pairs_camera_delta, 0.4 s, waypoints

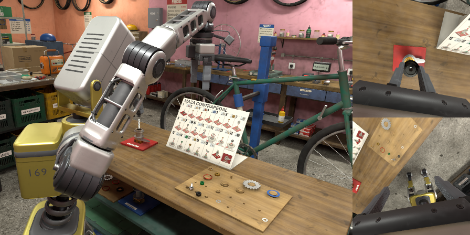R 73 -111 894, -3 95 31, 24 30 -92, 110. L -209 -41 1594, 13 87 48, 75 23 -62, 33. Base. Camera 661, 3 -95 -31

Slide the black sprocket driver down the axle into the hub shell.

R: position x=+0 y=+0 z=+0 | L: position x=-1 y=+30 z=+9 grip=-10 | base forward=+0 left=+0 turn_left=+0.0
